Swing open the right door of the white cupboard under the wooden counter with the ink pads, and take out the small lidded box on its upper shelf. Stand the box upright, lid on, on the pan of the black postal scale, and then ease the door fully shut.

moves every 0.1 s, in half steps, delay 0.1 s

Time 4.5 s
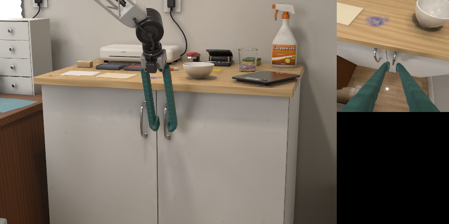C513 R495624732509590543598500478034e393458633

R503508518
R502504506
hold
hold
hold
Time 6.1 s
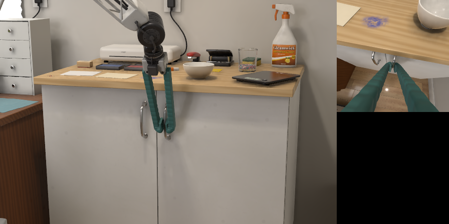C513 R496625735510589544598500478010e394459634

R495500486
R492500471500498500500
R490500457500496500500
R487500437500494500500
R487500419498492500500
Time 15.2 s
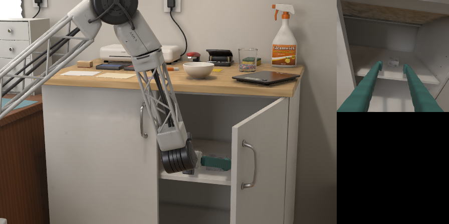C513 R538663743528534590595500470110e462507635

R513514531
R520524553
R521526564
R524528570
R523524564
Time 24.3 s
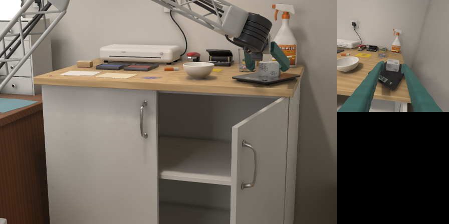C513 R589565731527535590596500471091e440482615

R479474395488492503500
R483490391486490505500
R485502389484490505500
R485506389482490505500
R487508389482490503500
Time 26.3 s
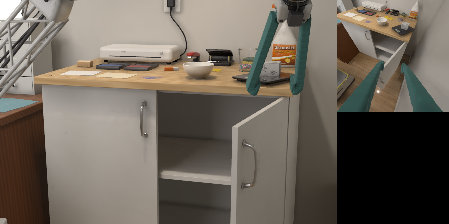C513 R574569616498580560600499505091e450491575

R489568417482486499500
R488584431484484499500
R490598451486484499500
R493606468488486499500
R495594486490490499500
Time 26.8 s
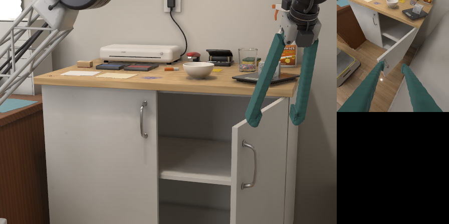C513 R571590598492587549598500517091e454496572

R498580496492492499500
R498558500494494498500
R498538500
R500516500496498498500
hold
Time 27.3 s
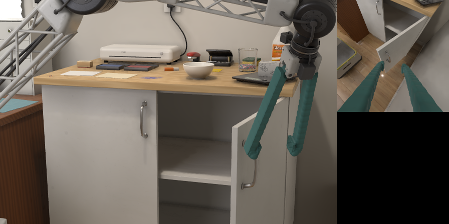C513 R570606596490589545597500523091e456498573

R498500500498500500500
hold
R500500500
R498506504500498500460
R495520508500496500460
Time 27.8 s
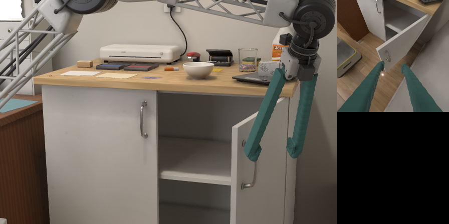C513 R570607597489589544597500523091e456497574

R491536515500494500460
R488546521500494500500
R484550527500492500500
R483548532500492500460
R483542534500492500460
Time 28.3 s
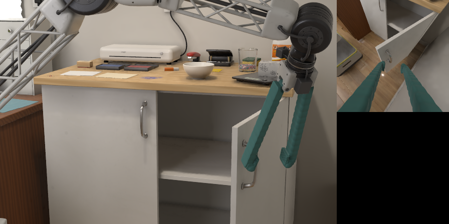C513 R567618602487589544596500529075e457498577

R481536534500494500460
R484526529
R486516525498498500500
R491510517
R495504508
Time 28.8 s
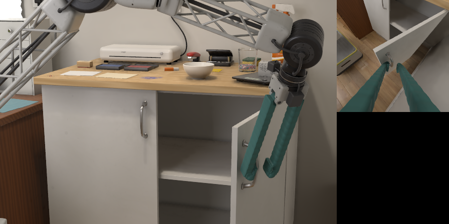C513 R563625610485589543594500533030e456496581

hold
R500498500
hold
R500500500500500500470
hold
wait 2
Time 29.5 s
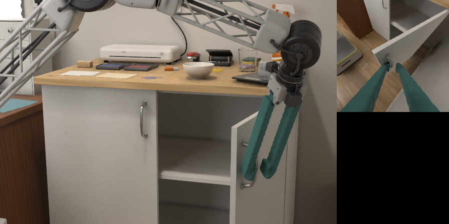C513 R563626610485589543594501533030e456496581

hold
hold
hold
hold
hold
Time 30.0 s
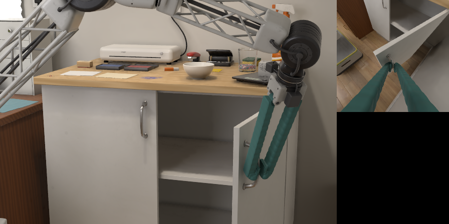C513 R563625610485589543594501533010e456496581

hold
R498498502
R490498505
R479498510500502500500
R463498517500504498500
R450498522500504500500
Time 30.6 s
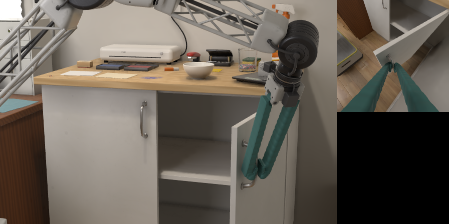C513 R560625611486589543595500531010e451492582

R434498531500504500500
R423498540500506502500
R414498551500508502500
R413498559500508502500
R415498565500508504500
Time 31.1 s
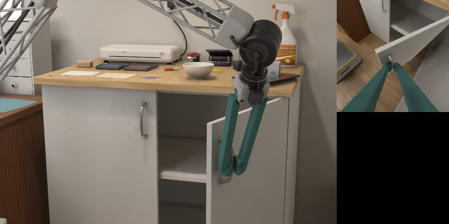C513 R541626622491589544597498524010e433476587

R417498569500510504500
R422498573500510504500
R424498578500508502500
R428498580500508502500
R433498584500508504500
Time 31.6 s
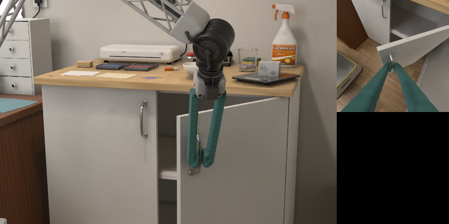C513 R520626641495589545599498514010e413464596

R437496587500510504500
R441496591500510504500
R446496595502510502500
R452496596502508502500
R456496598502508504500
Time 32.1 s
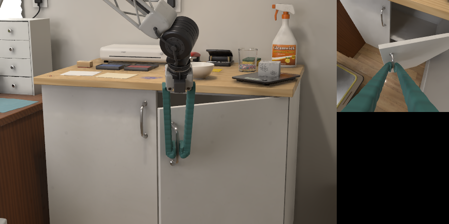C513 R505626665500589545600499503010e399457606

R460496600502508504500
R466496603502510502500
R470496605502510502500
R477496606502510502500
R483496608502508502500
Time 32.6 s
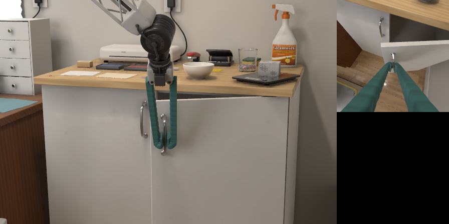C513 R496626691504590544600499493010e392455616

R489496609504508502500
R493496609504510502500
R498496602504510502500
R502496592504508502500
R504496578504506502500
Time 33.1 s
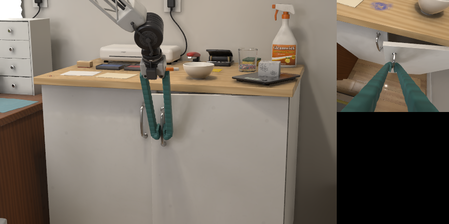C513 R494626718508590543599499483010e391456628

R505496564504504502500
R504496546502502500500
R503496534502502500500
R500496524
R499496518502502502500
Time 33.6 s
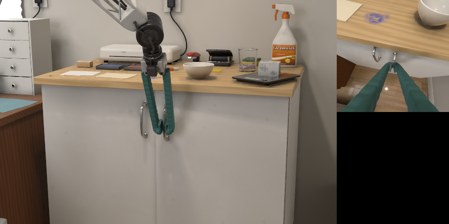C513 R496626732510589544598499479010e393458633

R499496512
R499496510
R499496510
R499496510
hold
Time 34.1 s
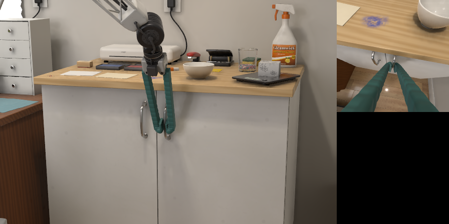C513 R496626735510589544597500478010e394459634

hold
R498496504500500500540
R497496506500498500540
R496496504500498500540
R496496500502498500540
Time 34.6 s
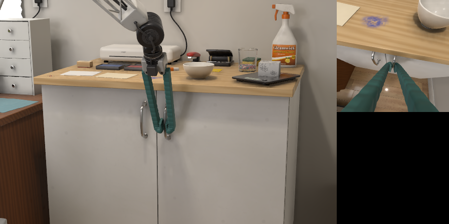C513 R496626735510589544598500478010e394459634

R493494487502500500540
R493492464500500502540
R489476443500500502540
R486462427500500500540
R483442415500500500540
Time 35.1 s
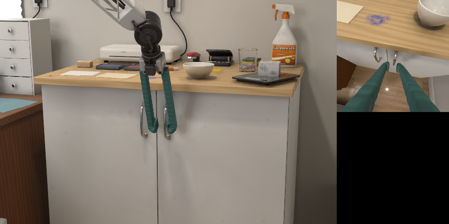C513 R493622727510589545598500478047e388455627

R481436413498500500539
R481428413
R479426419
R482430425
R484436433
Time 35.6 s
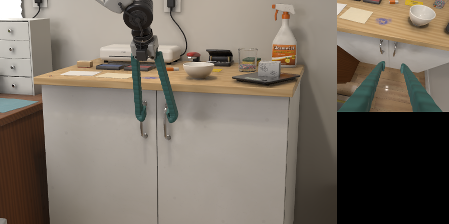C513 R489605704511588546598499478090e372448613

R490452447
R493466464
R497484482
hold
hold
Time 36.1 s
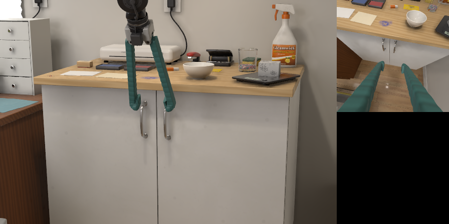C513 R487595694511589545598500478090e365447609

hold
hold
hold
hold
hold
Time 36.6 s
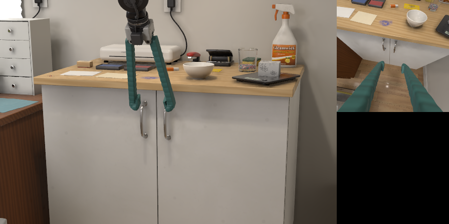C513 R487595694510589544598500478090e366447609

hold
hold
hold
hold
hold
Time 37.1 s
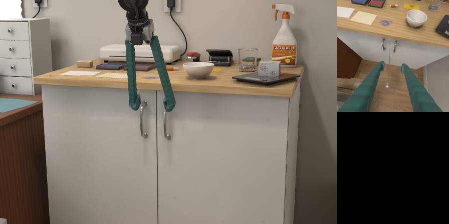C513 R487595694510589544598500478090e366447609

done
